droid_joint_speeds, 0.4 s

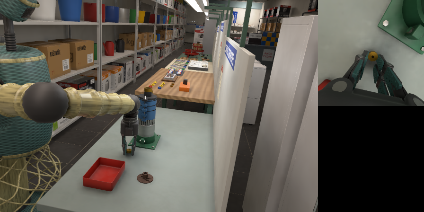R joints 103 19 73 111 97 74 -21, 601 107 767, 0 0 -100, 93 37 0, 24. Torso joints 478. Base. Camera 1058 -873 1359, -30 90 -32, 94 33 7

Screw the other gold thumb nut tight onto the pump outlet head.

[0.17, 0.02, 0.17, -0.02, 0.23, 0.17, -0.01, 0.87, 0.002, 0.000, 0.000, 0.000]
